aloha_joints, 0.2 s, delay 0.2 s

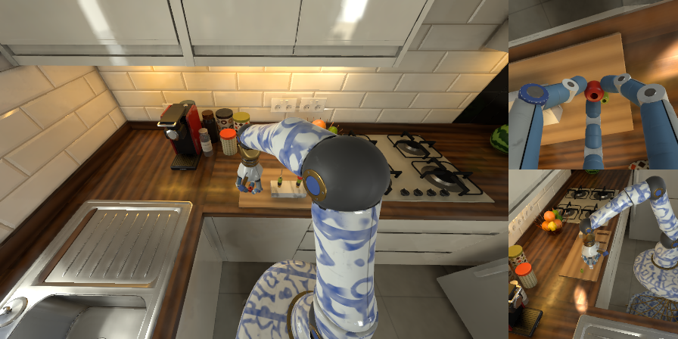R joints -34 19 1 101 0 59 -19, 425 252 1003, 0 0 -100, 59 81 0, 18, tips 0 -17 147, 15 9 146, -15 9 147. Torso joints 522. Base. Camera 19 165 1547, 68 12 -72, 18 -98 0
[-0.585, 0.338, 0.022, 1.767, -0.005, 1.035, -0.337, 0.13, 0.000, -0.017, 0.147, 0.015, 0.009, 0.146, -0.015, 0.009, 0.147, 0.522, 0.000, 0.000, 0.000]

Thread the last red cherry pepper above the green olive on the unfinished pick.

[-0.469, 0.274, -0.013, 1.638, 0.006, 1.231, -0.491, 0.02, 0.000, -0.014, 0.145, 0.011, 0.007, 0.144, -0.010, 0.006, 0.145, 0.522, 0.000, 0.000, 0.000]
